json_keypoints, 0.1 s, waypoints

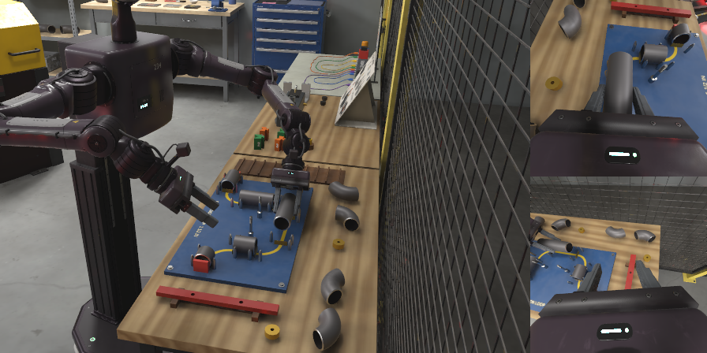R 556 -334 238, 66 38 -64, 50 -87 0, 63. L 586 15 72, 19 -69 -70, -97 -26 0, 48. Base. Camera 1081 -1144 818, -39 80 -45, 89 45 2
{"right": {"points": [477.0, -379.6, 314.8, 535.6, -297.6, 237.6, 577.2, -369.5, 237.5]}, "left": {"points": [563.7, 97.6, 155.4, 553.0, 5.9, 71.5, 618.9, 23.4, 71.7]}, "base": [0.0, 0.0, 0.000]}

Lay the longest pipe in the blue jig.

{"right": {"points": [476.9, -379.7, 315.0, 535.7, -298.1, 237.5, 577.0, -370.1, 237.4]}, "left": {"points": [564.0, 98.0, 153.2, 558.6, 7.3, 69.6, 614.8, 22.3, 69.9]}, "base": [-0.1, 0.0, 0.000]}
